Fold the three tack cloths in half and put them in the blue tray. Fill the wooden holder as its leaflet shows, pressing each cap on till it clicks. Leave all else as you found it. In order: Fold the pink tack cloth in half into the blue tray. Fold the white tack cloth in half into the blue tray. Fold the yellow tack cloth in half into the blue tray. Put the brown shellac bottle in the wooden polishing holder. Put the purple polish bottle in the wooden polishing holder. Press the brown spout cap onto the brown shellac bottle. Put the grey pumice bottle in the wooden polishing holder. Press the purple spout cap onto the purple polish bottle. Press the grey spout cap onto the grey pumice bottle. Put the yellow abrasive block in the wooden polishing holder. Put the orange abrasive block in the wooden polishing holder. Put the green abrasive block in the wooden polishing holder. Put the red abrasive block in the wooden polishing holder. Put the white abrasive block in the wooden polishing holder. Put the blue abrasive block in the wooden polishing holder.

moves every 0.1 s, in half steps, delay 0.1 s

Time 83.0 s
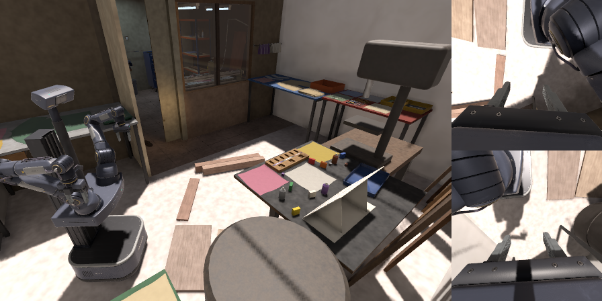C531 R311709467500600500600500504066e234661469 L306709634500600500400500497066e238680660

R500540500e500542500 L500540498e500542500
R500542500e500542500 L500542500e500542500
R500542500e500542500 L500542500e500542500
R502544498e500542500 L502542500e500542500
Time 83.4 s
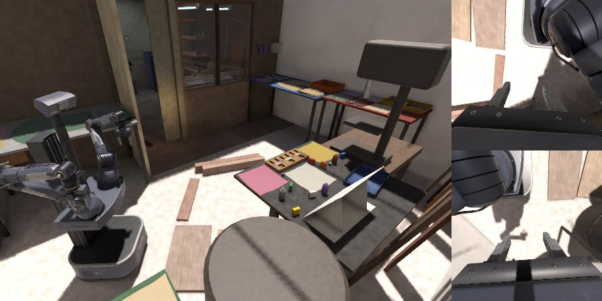C531 R311718467500600500600500504066e234670469 L306718634500600500400500497066e238689660

R502542498e500542500 L502542500e500542500
R500538500e500540500 L500540500e500540500
R500538500e500540500 L500538500e500540500
R500540500e500542500 L500538498e500540500
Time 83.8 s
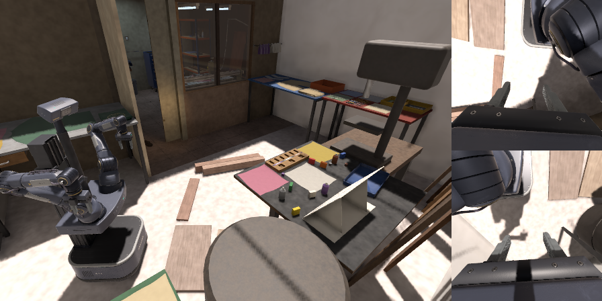C531 R311726467500600500600500504066e234678469 L306727634500600500400500497066e238697660

R500542500e500542500 L500542498e500542500
R500542500e500542500 L500544500e500544500
R500542500e500542500 L500542500e500542500
R502542500e500542500 L502540500e500542500
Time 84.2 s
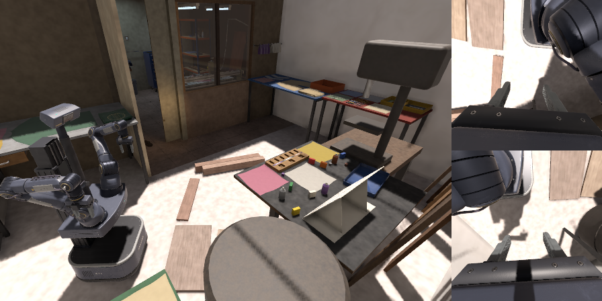C531 R311735467500600500600500504066e234687469 L306735634500600500400500497066e238706660

R502538498e500540500 L502536500e502540500
R500532498e502542500 L500532500e502540500
R500526500e502536500 L500526500e502534498
R500520500e500524500 L500518500e502522498
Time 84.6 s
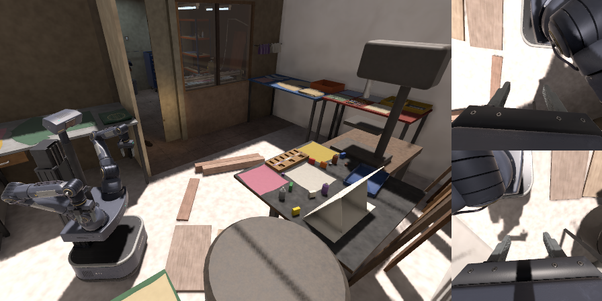C531 R311744467500600500600500504066e234698469 L306744634500600500400500497066e239716660

R500512500e500512500 L500512500e500512500
hold
hold
hold
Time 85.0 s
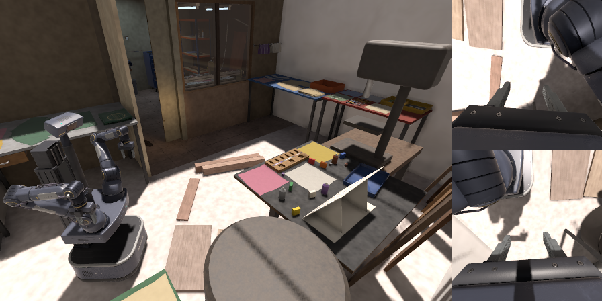C531 R311746467500600500600500504066e234699469 L306746634500600500400500497066e239718660

hold
R500504498 L500504498
R500514500e500514500 L500514498e500514500
R500528500e500530500 L500528500e500528500
R500542500e500542500 L502542500e500542500
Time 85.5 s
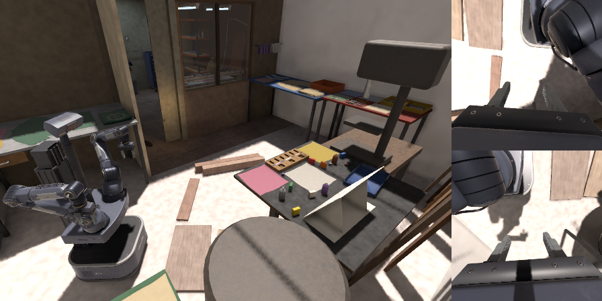C531 R311748467500600500600500504066e234702469 L306748634500600500400500497066e238721660

R502550500e500544500 L502550500e498546500
R500556500e500546500 L500554500e498548502
R500550500e500544500 L500548500e498546502
R500542498e500542500 L500542500e500542500
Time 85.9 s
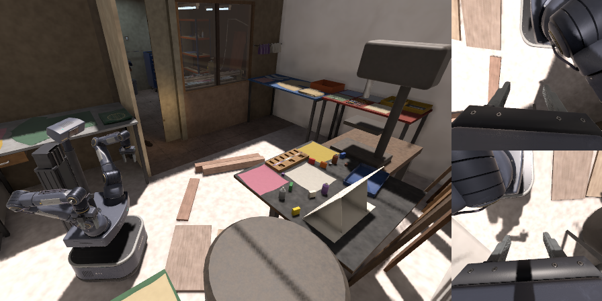C531 R311757467500600500600500504066e234709469 L306757634500600500400500497066e238728660

R502540500e500542500 L500540498e500540500
R500542500e500542500 L500540498e500542500
R500540500e500542500 L502538500e502540500
R500540498e500542500 L502540500e500540500
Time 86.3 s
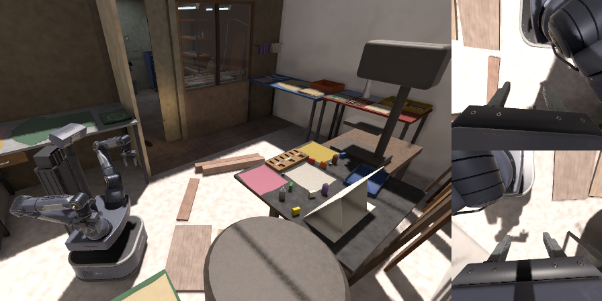C531 R311767467500600500600500504066e234720469 L306767634500600500400500497066e238739660

R502542500e500542500 L500544500e500544500
R502540500e500540500 L500540500e500542500
R500536500e500540500 L500536500e500540500
R500528500e502540500 L500528500e504536498
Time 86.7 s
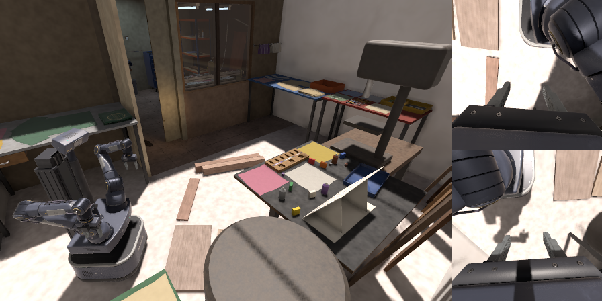C531 R311775467500600500600500504066e234727469 L306775634500600500400500497066e238746660

hold
hold
R500500498
hold
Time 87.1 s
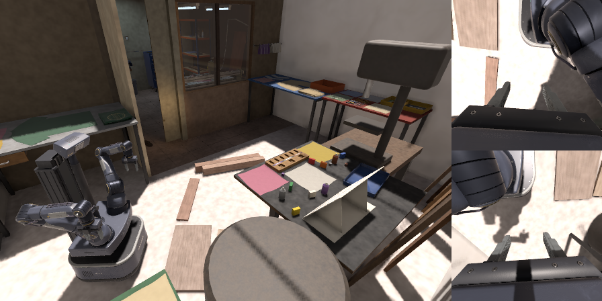C531 R311778467500600500600500504066e234732469 L306778634500600500400500497066e239750660

hold
hold
B504500500
B512500499
B523500499
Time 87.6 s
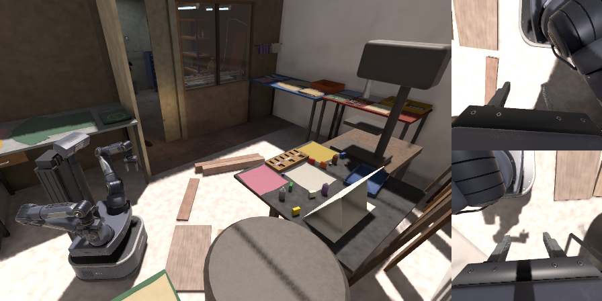C531 R311778467500600500600500504066e234732469 L306778634500600500400500497066e239750660

B532500498
B541500498
B549500497
B556500497
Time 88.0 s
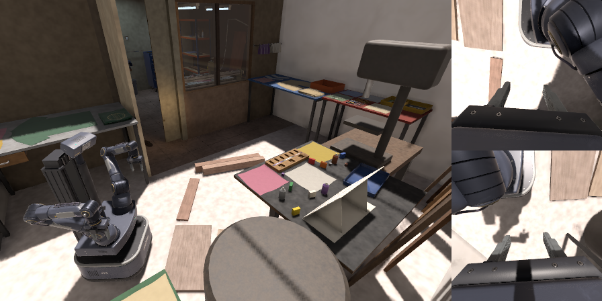C531 R326778467500600500600500503066e252732470 L321778634501600500400501497066e257750661

B562500496
B566500496
B570499496
B571499496
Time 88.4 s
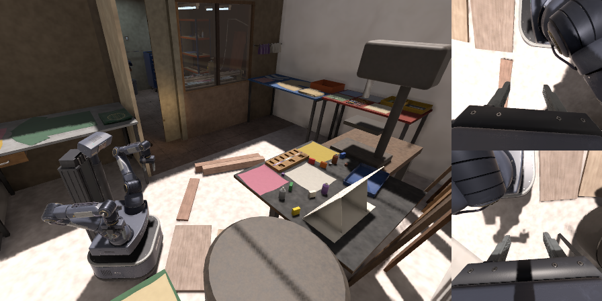C531 R348778467500600500600500502066e271732471 L345778635500600500400500498066e278750662

B572500496
B571500496
L498500498 B572500498
B597497505
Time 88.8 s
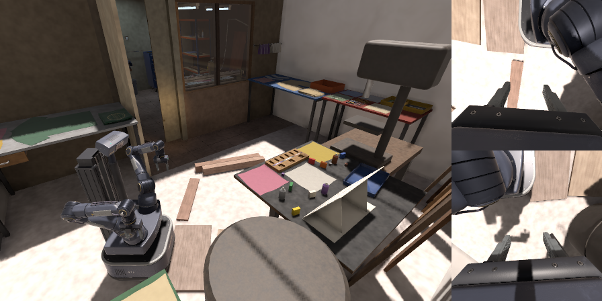C531 R364777467502600501600498499066e293731474 L367776634502600500400502501066e305749665

B617494505
B624494504
R566532496501500512500 L566528498501500512500 B480500499
L524518501
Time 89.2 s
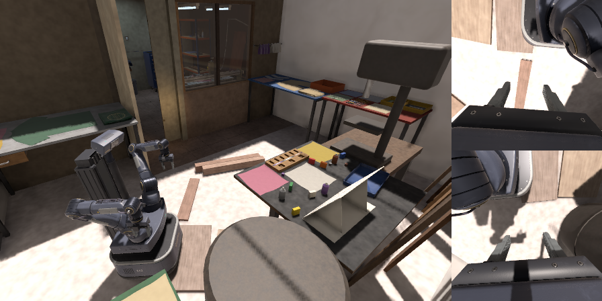C531 R398777468504600500600496499066e336725471 L399776634505600503400505502066e344742661

hold
R508500500 L505510508
L505512508490496507500
R534506502499496510500 L527522510489494513500
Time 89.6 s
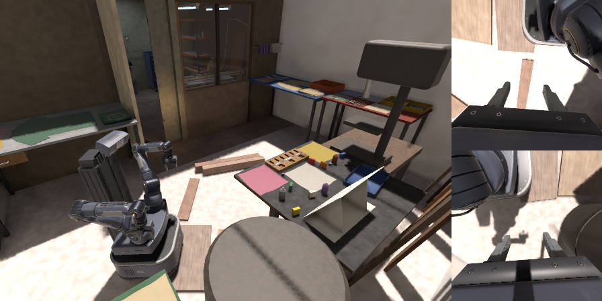C531 R377777467505600501600495497066e315726471 L381776633505600503400505502066e326743662

R540512498499494518500 L525528510489492519500
R494492502499494510500 L479510515487492511500
L485504509
R498494500500500496500 L502498498498500500500
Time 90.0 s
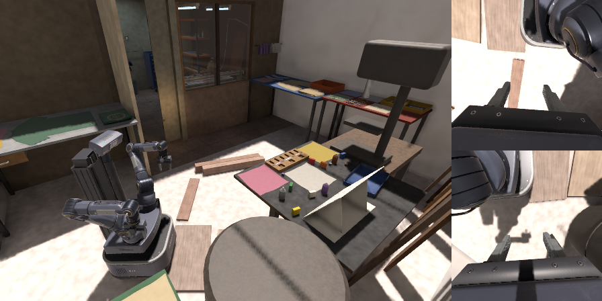C531 R371778469498600500600502500066e307725473 L373779637499600499400499499066e315744664

R506498500500498502500 L506506504496500504500 B497500500
R512502501500498506500
hold
hold
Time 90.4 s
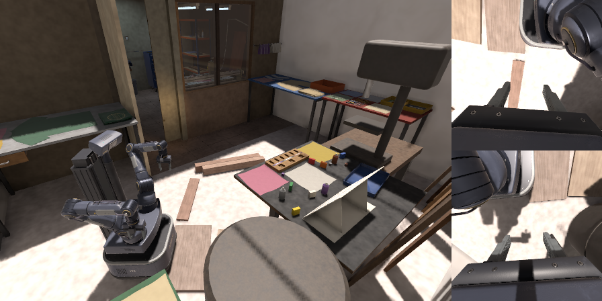C531 R371778468498600500600502500066e305725472 L372780636498600498400498499066e313745664

R492494500 L498498502498500500500
L500496500
R496496500500500498500
hold
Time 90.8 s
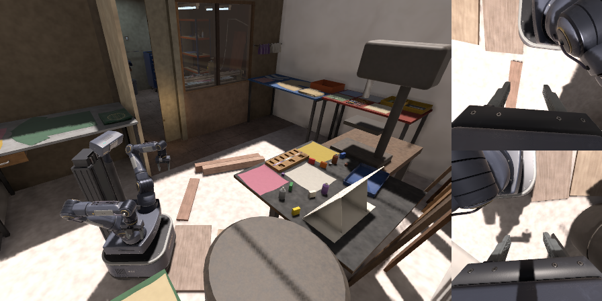C531 R369778468498600500600502500066e301727472 L371779636498600498400498499066e310747663

hold
R500500500
hold
R500500502 L504500500
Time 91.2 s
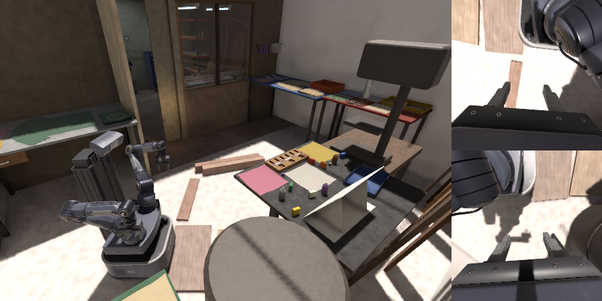C531 R368778467498600500600502500066e299727472 L370779635498600498400498499066e309747663

L500498500500502498500 B512507502
L500500500 B522507502
R502502500 L502504500500500498500 B538507502
B553507502
